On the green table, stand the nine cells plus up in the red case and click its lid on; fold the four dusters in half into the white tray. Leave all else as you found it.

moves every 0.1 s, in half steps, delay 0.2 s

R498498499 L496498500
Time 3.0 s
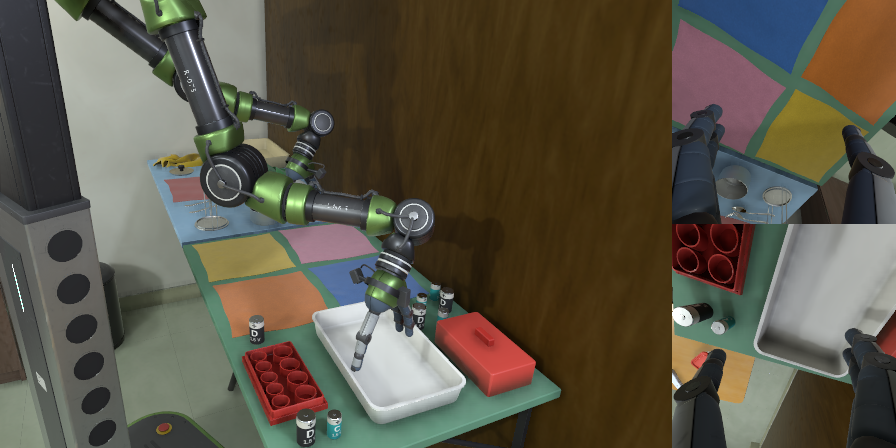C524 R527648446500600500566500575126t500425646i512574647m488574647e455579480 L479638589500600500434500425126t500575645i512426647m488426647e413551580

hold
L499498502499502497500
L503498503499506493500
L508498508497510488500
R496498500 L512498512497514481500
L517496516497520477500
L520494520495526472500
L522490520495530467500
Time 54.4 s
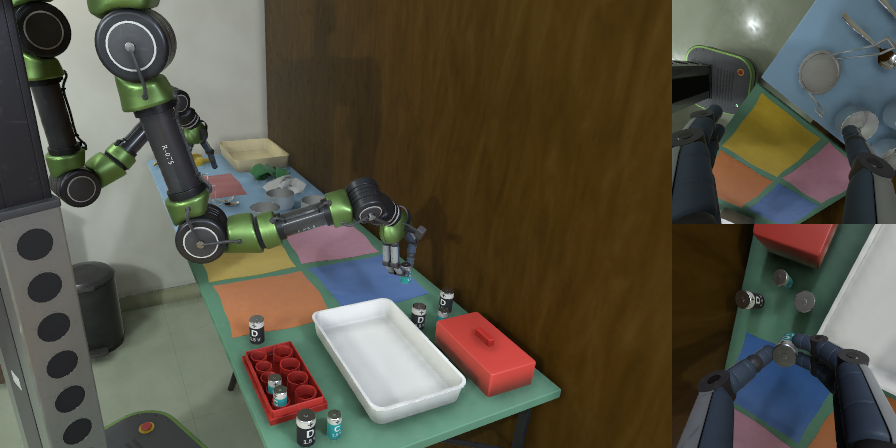C524 R543648518530595508437526427017t500483645i512517646m488517646e431615489 L398626629500600500552500585126t500575645i512426647m488426647e336617564

R401498411500518500500
R401498413500516500500
R401500413497516501500
R401500413497516501500
R403500412499516502500
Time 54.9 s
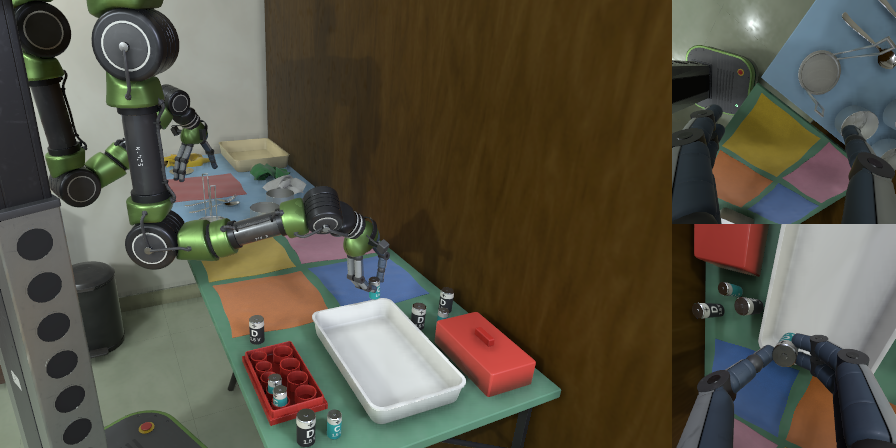C524 R523648500531595505429526435017t500483645i512517646m488517646e409617488 L398626629500600500552500585126t500575645i512426647m488426647e336617564

R403500412500518500500
R403500412500518500500
R401500411498518499500
R401498411498516499500
R401498411499516502500
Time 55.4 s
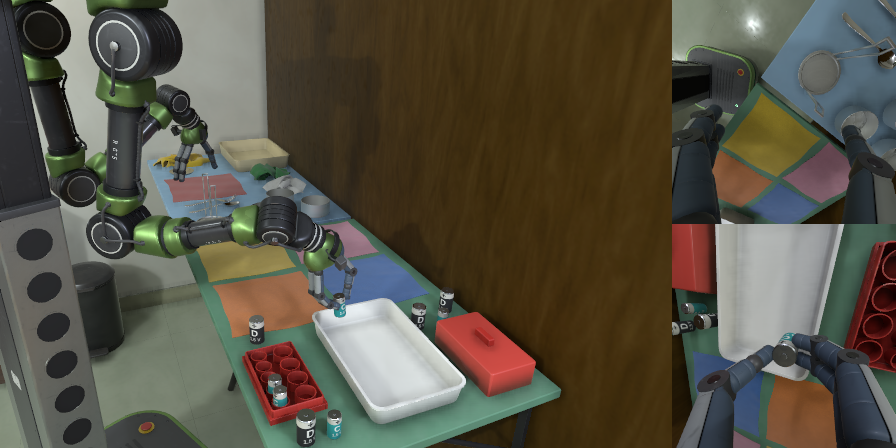C524 R505648483531595501422526443017t500483645i512517646m488517646e393614492 L398626629500600500552500585126t500575645i512426647m488426647e336617564

R401500411499516502500
R401500411499518502500
R405504413500518500500
R414514421500516500500
R427530433499512502500
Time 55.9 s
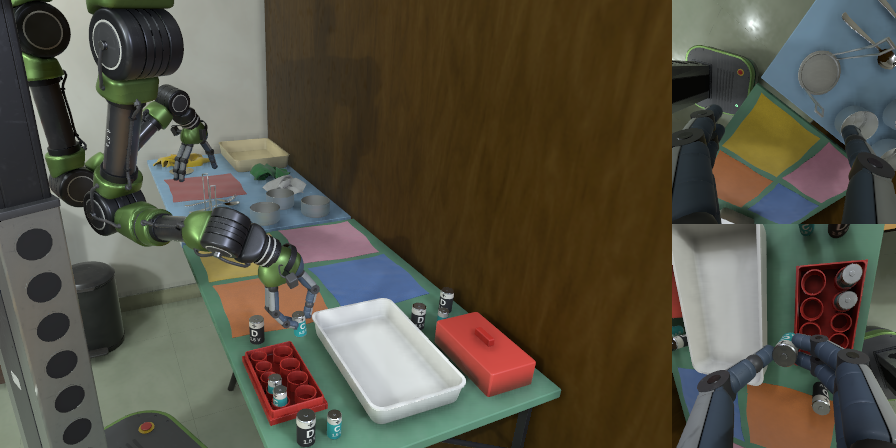C524 R483648463531595497415526454017t500483645i512517646m488517646e386609512 L398626629500600500552500585126t500575645i512426647m488426647e336617564

R448548453499508502500
R471558472
R486556487
R494544493t500506498i500493498m500493498
R497526497
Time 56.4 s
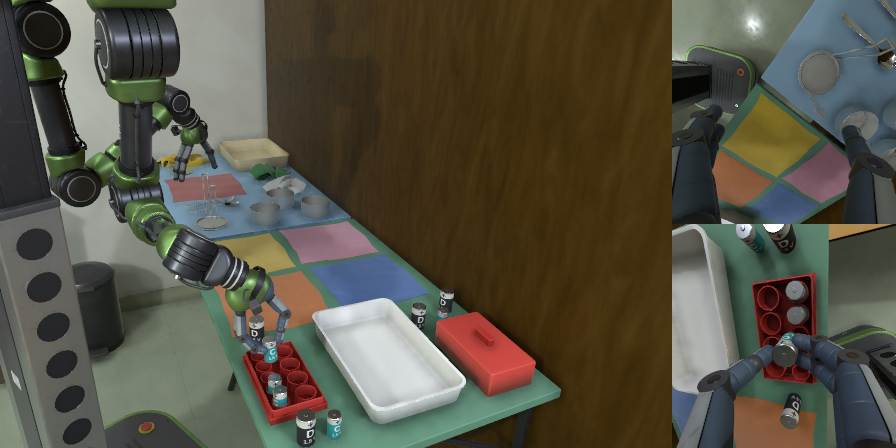C524 R473657454531595496413526459017t500483645i512517646m488517646e392608521 L398626629500600500552500585126t500575645i512426647m488426647e336617564

R498512499
hold
hold
hold
hold
R500504500500500504500
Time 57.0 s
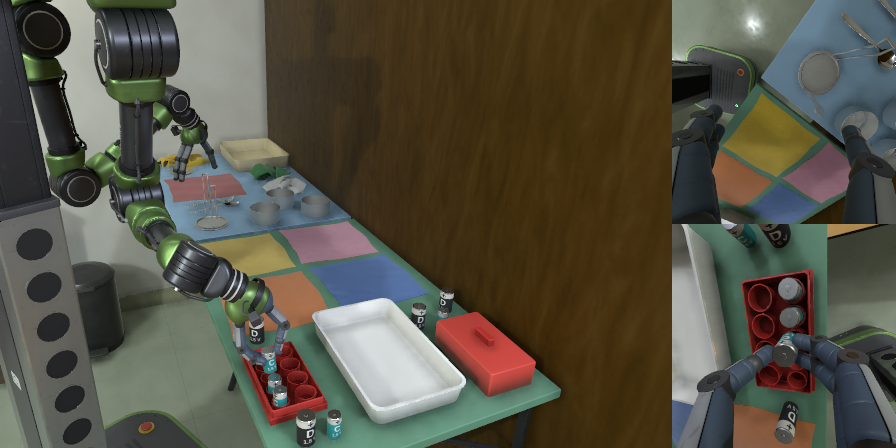C524 R473660454530595495413526459018t500482645i512517646m488518646e392608521 L398626629500600500552500585126t500575645i512426647m488426647e336617564

R500508500499500508500
R502512501499500513500
R500512500498500514500
R500514500498500514500
R500514500
R500514500t500507498m500492497
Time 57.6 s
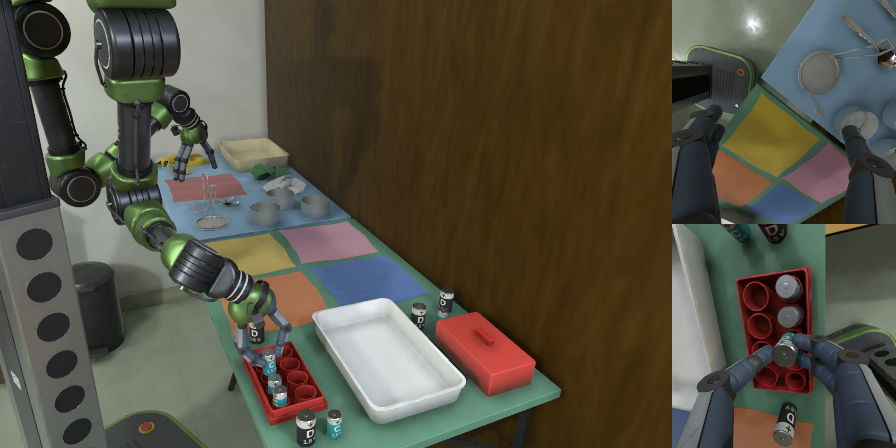C524 R473663455524597495411519458018t500482645i512517646m488518646e391609517 L398626629500600500552500585126t500575645i512426647m488426647e336617564

R500514500t500508498i500492497m500491497
R498514499t500510497i500491497m500490497
R498512499i500490496m500490496
R498512499t500511496
R498514499m500489496
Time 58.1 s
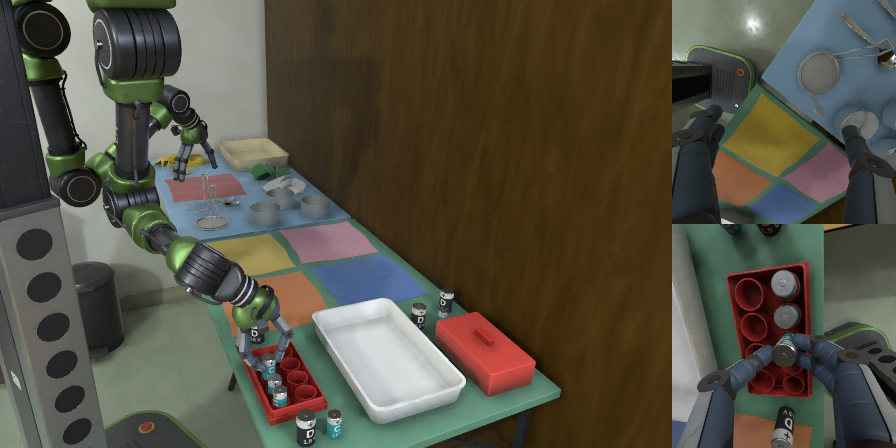C524 R473666455521598494411516458018t500482645i512517646m488517646e390609516 L398626629500600500552500585126t500575645i512426647m488426647e336617564

R498514499
R498514499
R499514497
R499514497
R499512497
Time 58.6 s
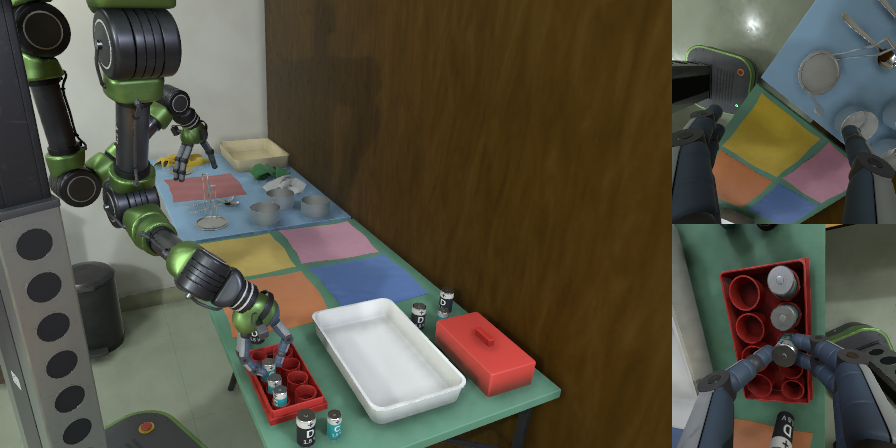C524 R473669455521598494411516459017t500482645i512516646m488517646e391609516 L398626629500600500552500585126t500575645i512426647m488426647e336617564

R498510499
R498508499
hold
R498504499
hold
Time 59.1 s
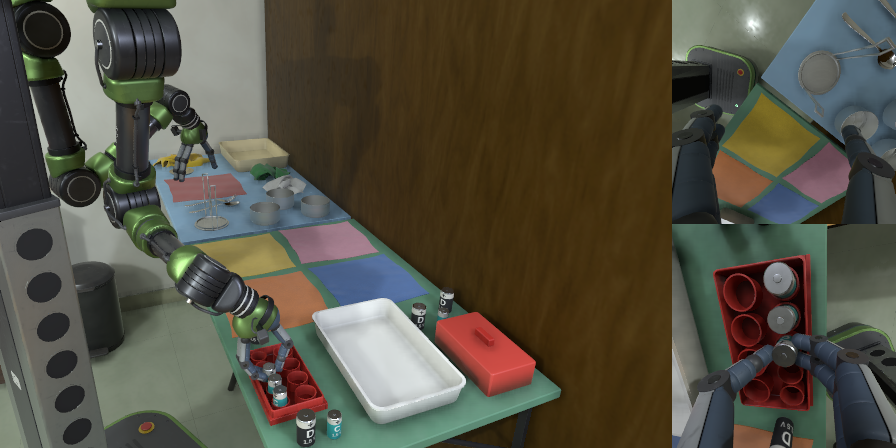C524 R473671455521598494411516458017t500483645i512517646m488517646e391609516 L398626629500600500552500585126t500575645i512426647m488426647e336617564

hold
R500502500t500507498i500494498m500493498
R500500500t500502500i500498500m500498500
Rt500499500i500501500m500501500
Rt500498500i500502500m500502500
Rt500497500i500503500m500504500
Rt500496500i500504500m500504500
Rm500504500
Rm500504500
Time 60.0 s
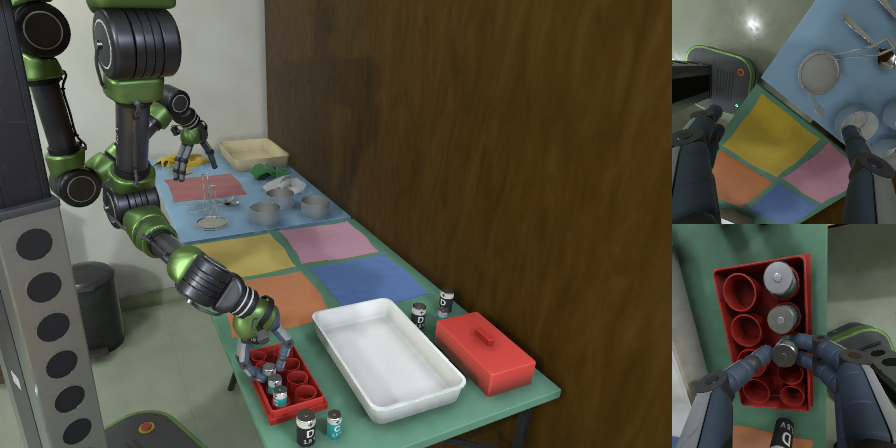C524 R473671455521598494411516458024t500479645i512520646m488520646e391609516 L398626629500600500552500585126t500575645i512426647m488426647e336617564

hold
hold
R497480497t500495500i500505500m500509500
R499458497t500494500i500506500m500510500
R502428501m500507500
R510414507502498501500m500501500
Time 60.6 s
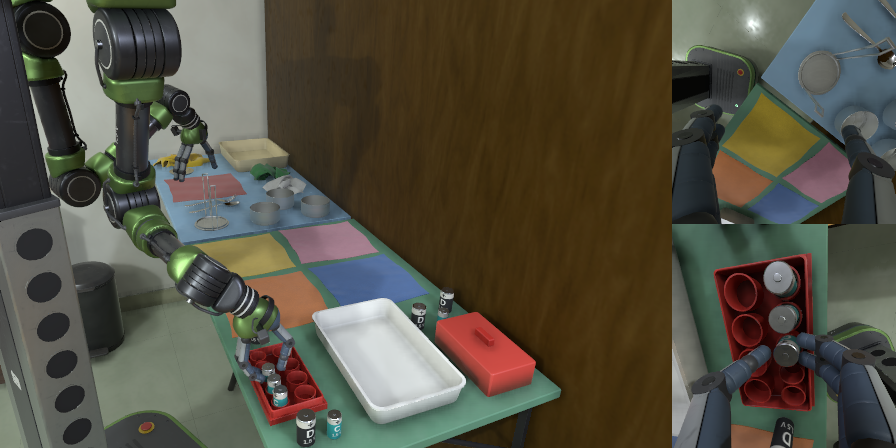C524 R473670455521598494411516458033t500475645i512524646m488526646e391609516 L398626629500600500552500585126t500575645i512426647m488426647e336617564

R534422522501488503500
R558444536500476504500
R582470553499466506500
R595486561499462508500
R602494566499460508500
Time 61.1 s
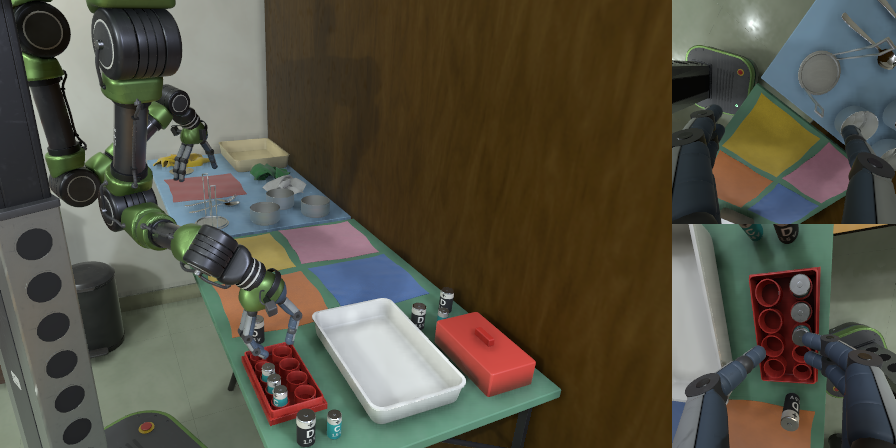C524 R478656458520598495413515454041t500471645i512528646m488529646e390610512 L398626629500600500552500585126t500575645i512426647m488426647e336617564

R603496569499458508500
R605496570499458506500
R604498572499458506500
R604498572499458506500
R605498570499458506500
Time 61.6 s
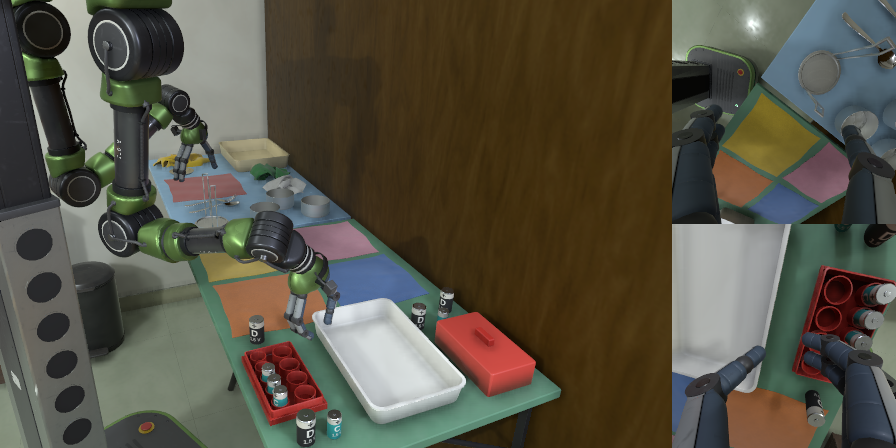C524 R500654473514599499430509429041t500471645i512528646m488529646e404616492 L398626629500600500552500585126t500575645i512426647m488426647e336617564

R605496570499458506500
R605496570499460506500
R605496570499460506500
R602496571499460506500
R602494571499458506500
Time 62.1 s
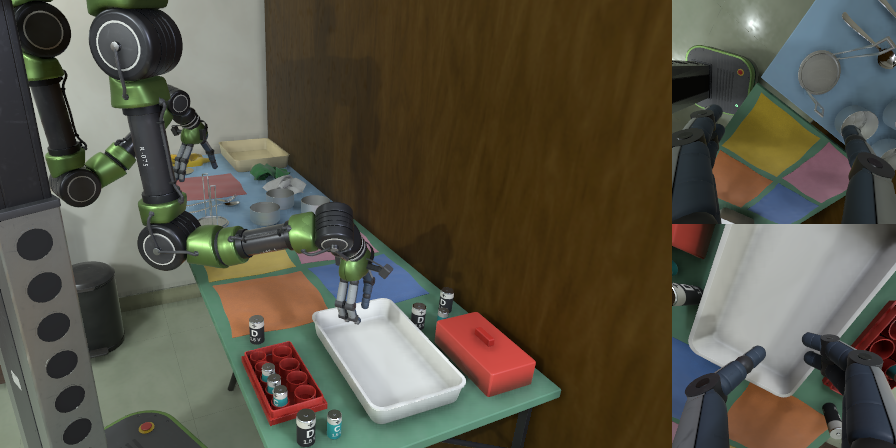C524 R522654487508600501454504411041t500471645i512528646m488529646e428616485 L398626629500600500552500585126t500575645i512426647m488426647e336617564

R602494571499458508500
R602494571499460508500
R601496568499460506500
R582502558498466505500
R561510544498472504500
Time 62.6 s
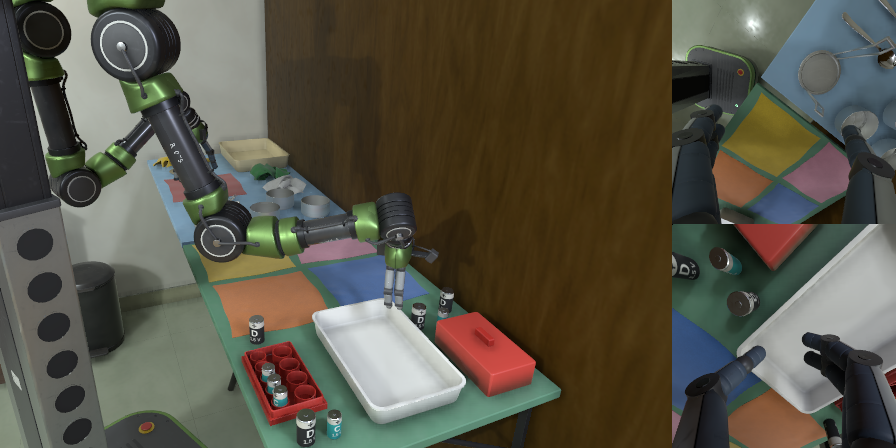C524 R544654502502600501481501402041t500471645i512528646m488529646e456607487 L398626629500600500552500585126t500575645i512426647m488426647e336617564

R537514529499482502500
R523512517
R511506509
hold
hold
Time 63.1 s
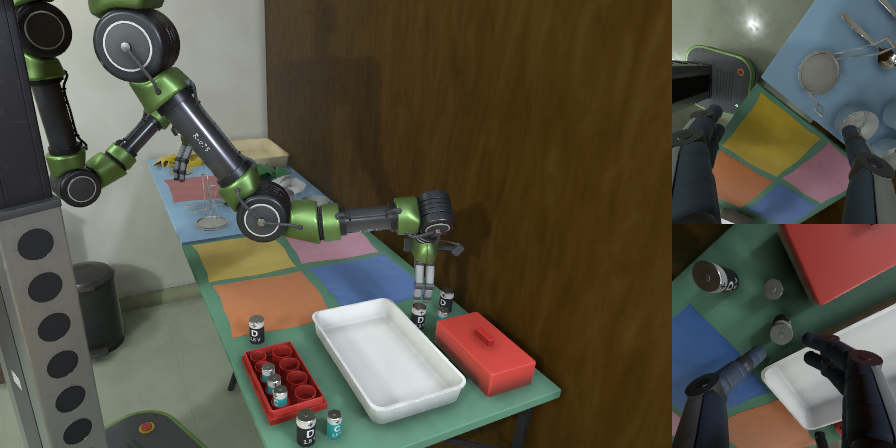C524 R555657510499600500497500400041t500471645i512528646m488529646e469600489 L398626629500600500552500585126t500575645i512426647m488426647e336617564

hold
hold
R498506499
R498518499
R497532501
R497542501
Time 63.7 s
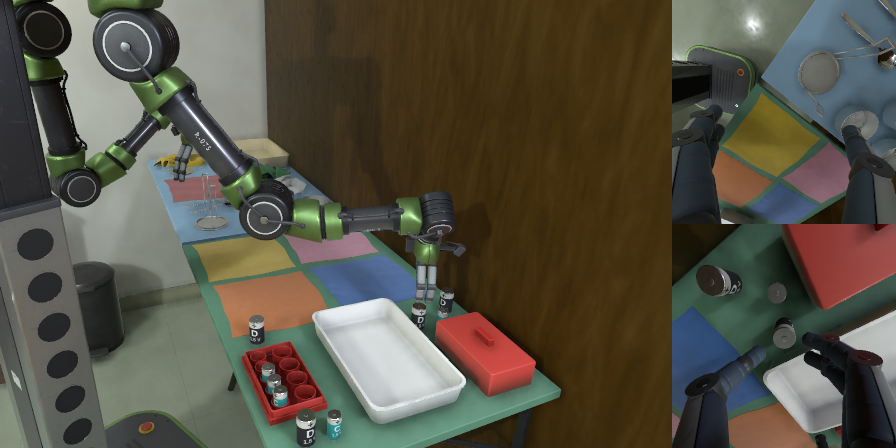C524 R556658510500600500497500400041t500471645i512528646m488529646e469600489 L398626629500600500552500585126t500575645i512426647m488426647e336617564

R497542503
R497538501
R497528501
R496518500
R496510500499500497500
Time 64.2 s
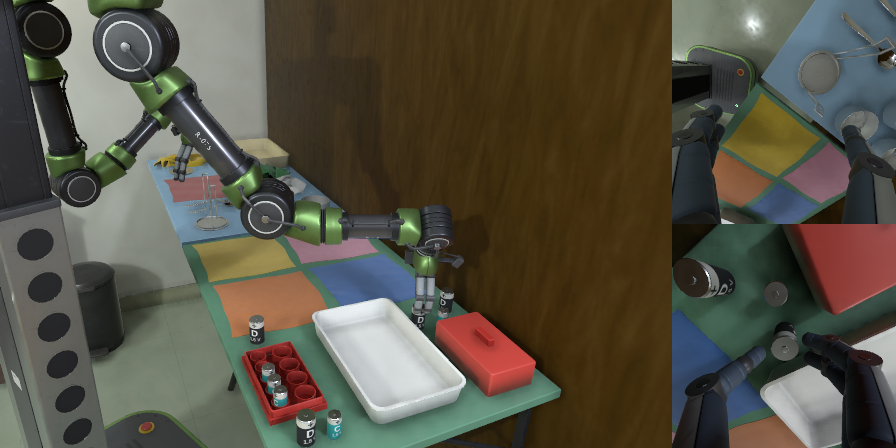C524 R556665510499600500497500400041t500471645i512528646m488529646e470599489 L398626629500600500552500585126t500575645i512426647m488426647e336617564

hold
hold
hold
hold
hold
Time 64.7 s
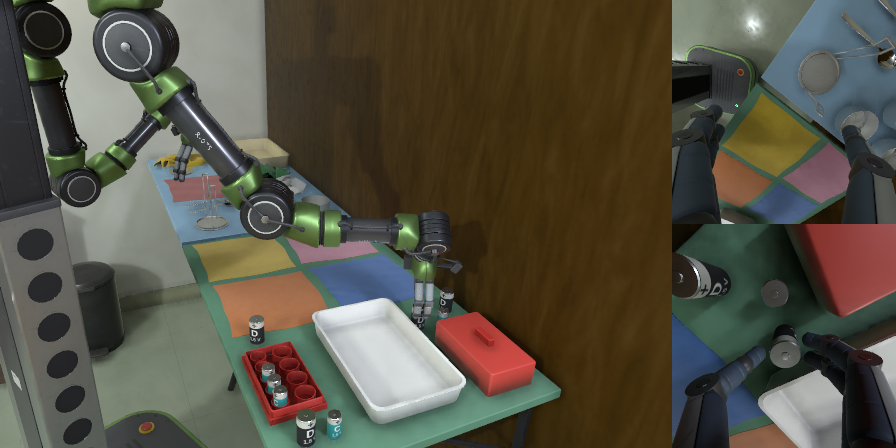C524 R556668510500600500497500400041t500471645i512528646m488529646e469599489 L398626629500600500552500585126t500575645i512426647m488426647e336617564

R498496499t500508500i500492500m500493500
Rt500510500i500490500m500489500
Rt500502500i500499500m500499500
Rt500507498i500495499m500495499
Rt500513495i500490497m500492498
Rt500518493i500486496m500487496
Rt500515494
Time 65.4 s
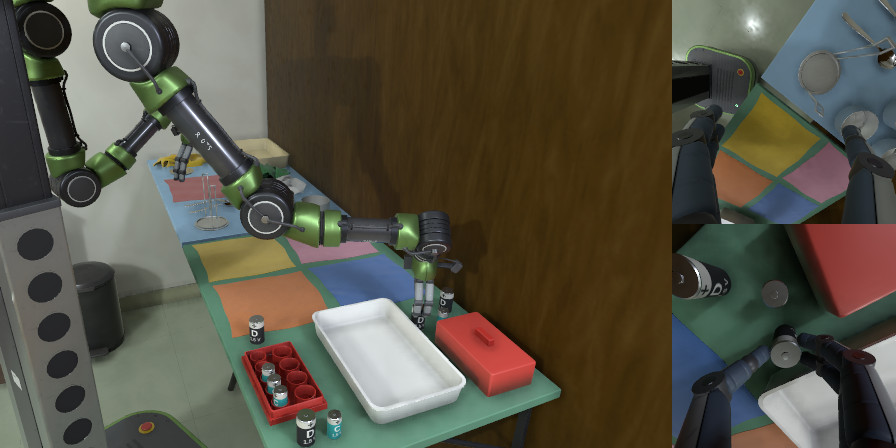C524 R556668510500600500497500400027t500478645i512522646m488523646e469599489 L398626629500600500552500585126t500575645i512426647m488426647e336617564

Rt500516494i500485495m500486496
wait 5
R496496500
hold
hold
hold
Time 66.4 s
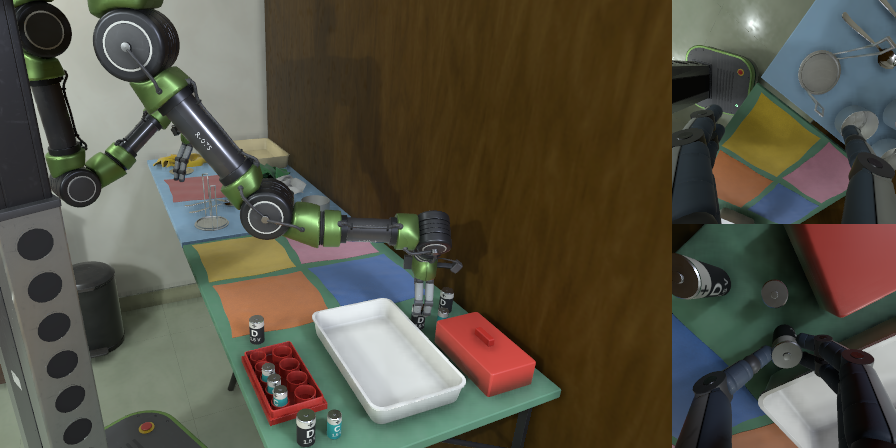C524 R555668510500600500497500400024t500480644i512521646m488522646e469599489 L398626629500600500552500585126t500575645i512426647m488426647e336617564

R497476501
R498452499
R498416499
R495394498
R486390487500504500500
R472406475500512500500
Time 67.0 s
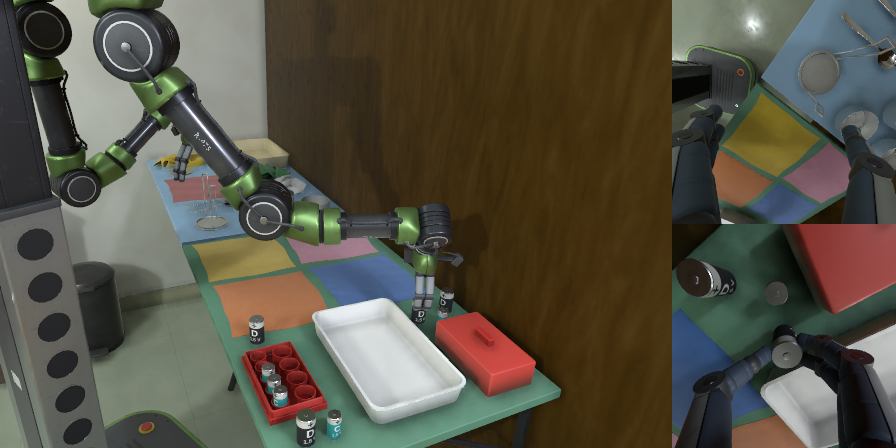C524 R556660510501600500497500400024t500480644i512521646m488522646e468600489 L398626629500600500552500585126t500575645i512426647m488426647e336617564

R453436453499522502500
R435464434501532503500
R422484420501540503500
R415494415500544500500
R412496411500544500500
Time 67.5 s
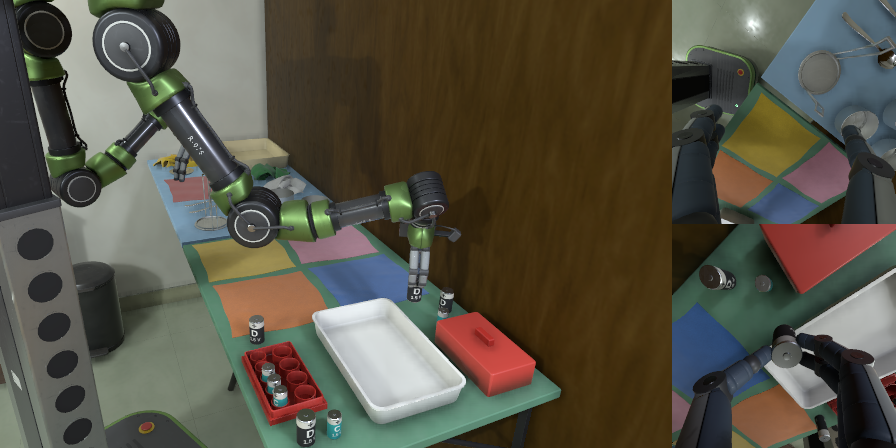C524 R548645502500600500484500401024t500480644i512521646m488522646e458606486 L398626629500600500552500585126t500575645i512426647m488426647e336617564

R412498411500544500500
R412498411500542500500
R413498414499542502500
R413498414499542502500
R414498412499544502500
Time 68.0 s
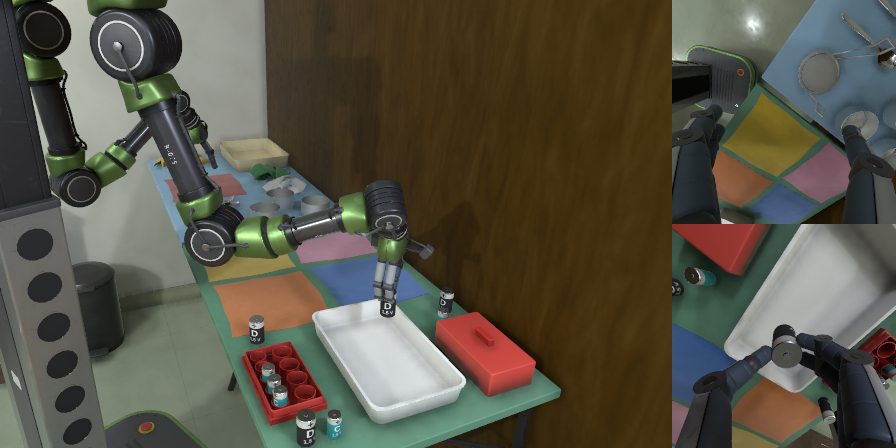C524 R531645484501600501455501411024t500480644i512521646m488522646e439613483 L398626629500600500552500585126t500575645i512426647m488426647e336617564

R412498411500544500500
R412498411498544499500
R411498413498544499500t500515495m500485495
R413498414499544502500
R414498412499542502500
